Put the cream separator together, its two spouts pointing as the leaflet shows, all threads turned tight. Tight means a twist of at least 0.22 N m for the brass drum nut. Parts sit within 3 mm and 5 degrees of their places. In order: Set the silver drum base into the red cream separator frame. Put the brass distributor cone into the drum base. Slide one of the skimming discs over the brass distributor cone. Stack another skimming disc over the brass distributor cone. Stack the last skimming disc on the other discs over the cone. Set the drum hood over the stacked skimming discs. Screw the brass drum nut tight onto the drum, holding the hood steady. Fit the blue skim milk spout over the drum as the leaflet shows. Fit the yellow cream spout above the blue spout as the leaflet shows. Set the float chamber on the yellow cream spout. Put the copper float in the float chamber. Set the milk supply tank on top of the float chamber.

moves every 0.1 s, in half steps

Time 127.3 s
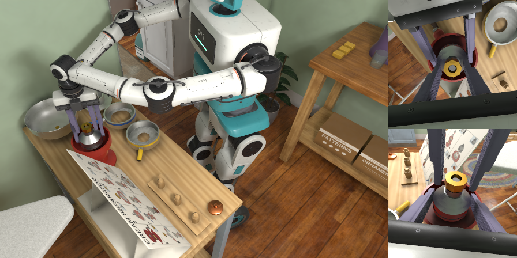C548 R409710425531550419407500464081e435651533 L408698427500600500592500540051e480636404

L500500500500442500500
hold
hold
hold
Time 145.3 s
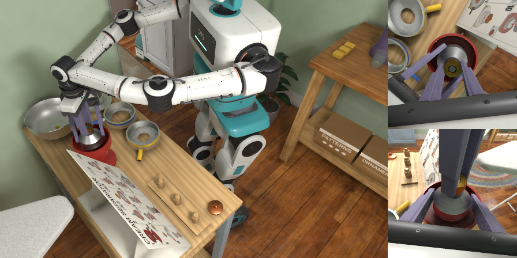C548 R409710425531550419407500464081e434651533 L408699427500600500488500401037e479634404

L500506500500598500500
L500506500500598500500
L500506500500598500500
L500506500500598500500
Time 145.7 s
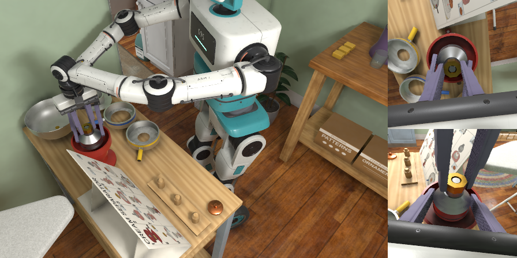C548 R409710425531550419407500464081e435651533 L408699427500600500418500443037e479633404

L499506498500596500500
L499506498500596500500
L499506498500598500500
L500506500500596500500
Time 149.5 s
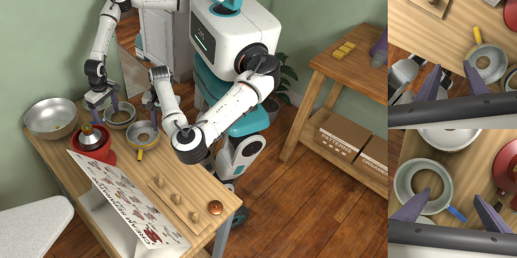C548 R411733474500600500448500414100e432626534 L475715441499600500402499519050e501649371

R500500500 L524512506
L506504500
R500500500
hold
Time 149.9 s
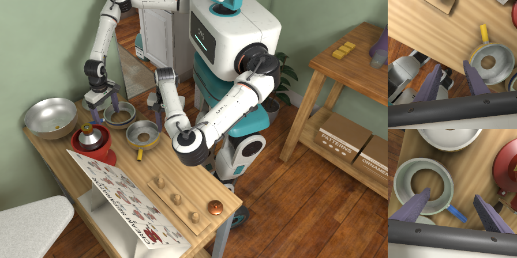C548 R411734474500600500448500414100e432626534 L479717442500600500401500515050e502650371

R500502500500500500460
R500514500500500500460
R500528500500500500460
R500538500
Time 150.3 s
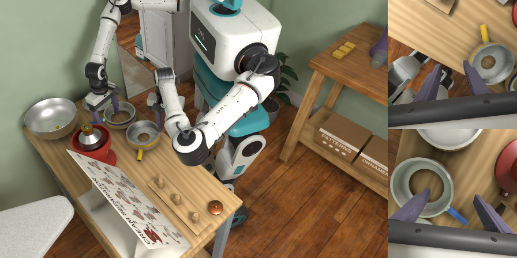C548 R411738474500600500448500414088e432628534 L479717442500600500401500515050e502650371

R500542500
R500534500500500500460
R500522500500500500472
R500510500
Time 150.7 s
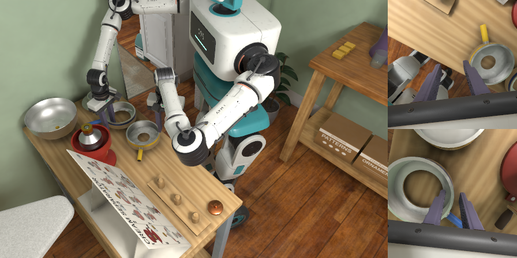C548 R411744474501600500448501414032e432633532 L479717442500600500401500515050e502650371

hold
hold
hold
R500500500500500500468
hold
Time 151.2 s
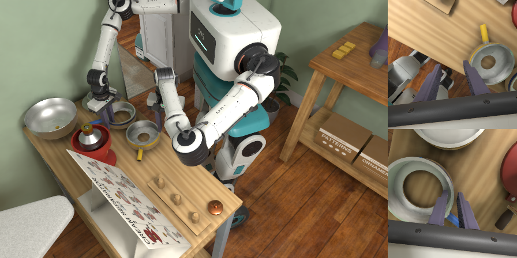C548 R411745474500600500448500414011e432633532 L479717442500600500401500515050e502650371

hold
hold
hold
hold
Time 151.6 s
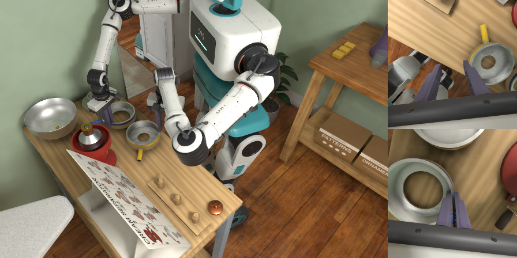C548 R411745474500600500448500414004e432633532 L479717442500600500401500515050e502650371

R501476498500498500500
R503450495500494500500
R504424484500486500500
R510410475500476500500
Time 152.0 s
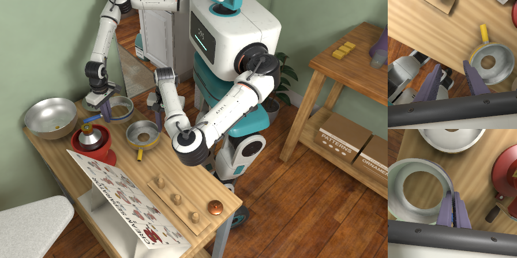C548 R412732472500600499456499410004e432627534 L479717442500600500401500515050e502650371

R515406465502464499500
R518408460502458499500
R521408457500456500500
R522408459500454500500
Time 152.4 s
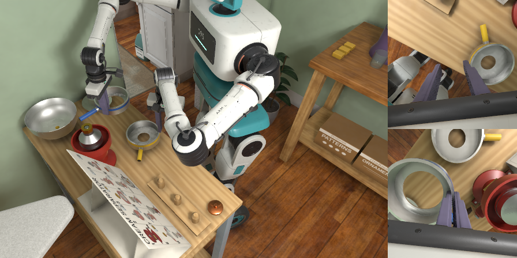C548 R416711463499600500487500401004e433617531 L479717442500600500401500515050e502650371

R520408461502454499500
R521410463501452498500e513458478
R523416463499448498500
R527428461500442500500
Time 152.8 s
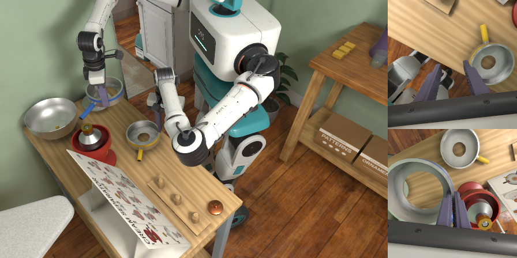C548 R421692454500600500526500403004e435608527 L479717442500600500401500515050e502651371

R525454464500440500500
R524478466500438500500
R521490471500436500500
R518494476500438500500
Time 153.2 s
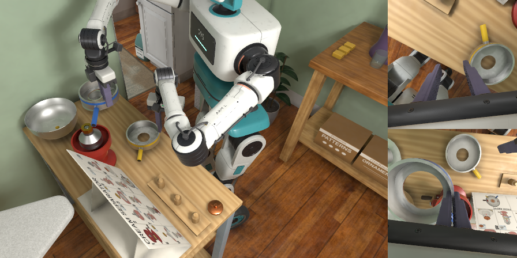C548 R426687447500600500569500427004e436607521 L479717442500600500401500515050e502650371

R515496479500438500500
R511496480500438500500
R508496483500438500500
R504496484500436500500
